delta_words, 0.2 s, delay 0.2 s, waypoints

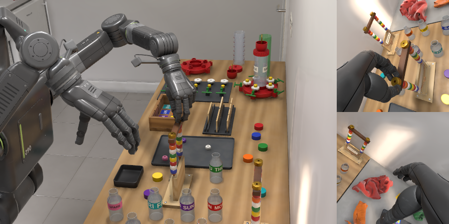R -150 482 824, 0 100 0, 98 0 -20, 96, tips 15 -12 123, 21 106 124, 4 106 125, -13 107 122, -28 104 102. L -6 669 1275, 0 100 1, -45 -1 89, 14, tips 15 -32 124, 24 -60 126, 6 -61 126, -10 -41 57, -21 -40 52. Base. Camera 914, -2 46 89, 100 5 0

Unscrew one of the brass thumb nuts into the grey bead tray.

R right 1 down 1 near 1 tipaway 0 L right 0 ccw 23 close 14t502483495i498508497m499509497r500500500l500499499 B500500500
